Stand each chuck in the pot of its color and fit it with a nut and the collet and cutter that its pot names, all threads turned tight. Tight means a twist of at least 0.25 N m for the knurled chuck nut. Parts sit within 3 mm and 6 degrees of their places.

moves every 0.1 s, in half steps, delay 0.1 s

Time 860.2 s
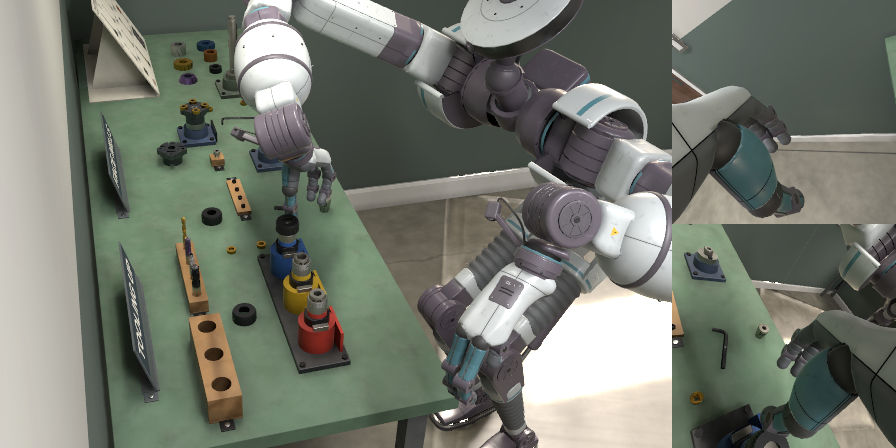C534 R491720589499600499552501585054t526524653i534598655m509598654e470636669 L557699454500600499564501577062t521483654i534401655m509401655e683682487

R499502444t492493500
R476504453t496489501
R458502468t500488501
R448502490t504489501e498506493
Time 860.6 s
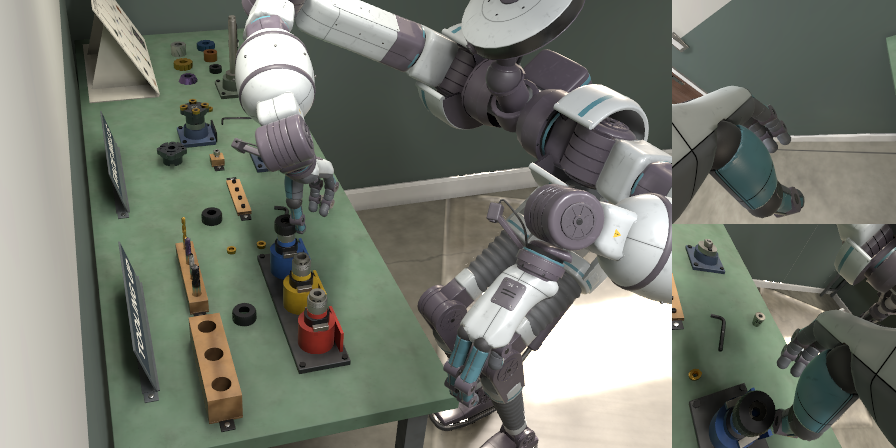C534 R489720578500600500551500586059t513519653i534598655m509598654e471638658 L558699454500600499564500577062t521483654i534401655m509401655e683682487

R449500512t507492501
R463500533t509497501
R481502548t509502501
R503500552t507507500
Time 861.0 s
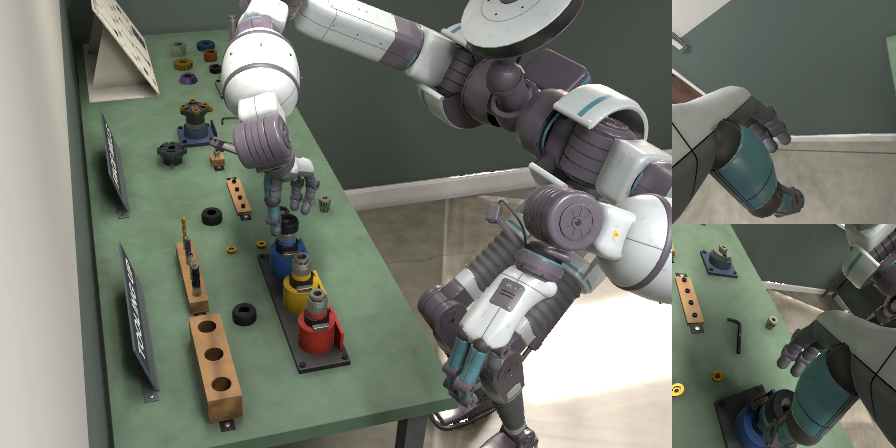C534 R481720583500600499552501586073t520506653i534598655m509598654e470638664 L557699454500600499564500577062t521483654i534401655m509401655e683682487

R524500545t505510500
R541498527t501511500
R550498507t497510500e506486500
R550500484t494508500e511486476
